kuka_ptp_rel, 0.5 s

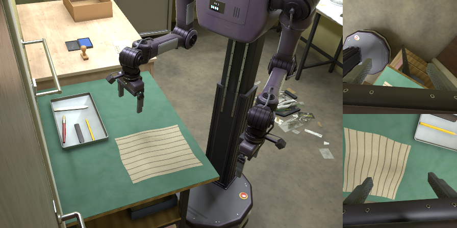R joints -11 0 2 113 -14 -103 24, 387 -228 232, -1 -7 -100, -19 -98 7, 110. L joints -19 -4 12 114 -3 -94 -99, 348 282 192, 0 0 -100, 100 0 0, 110. Torso joints 945. Base. Camera 1205 535 1086, -64 -44 -63, -60 80 5

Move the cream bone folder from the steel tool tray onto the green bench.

R: PTP_REL {A1 0.73, A2 0.08, A3 -0.31, A4 -0.31, A5 0.29, A6 -0.61, A7 0.00}
L: PTP_REL {A1 0.74, A2 -0.05, A3 0.31, A4 -0.22, A5 -0.40, A6 -0.67, A7 0.10}
SET_torso({t1 -13.1})
SET_base({forward 0.2, left -0.1, turn_left 0.03})
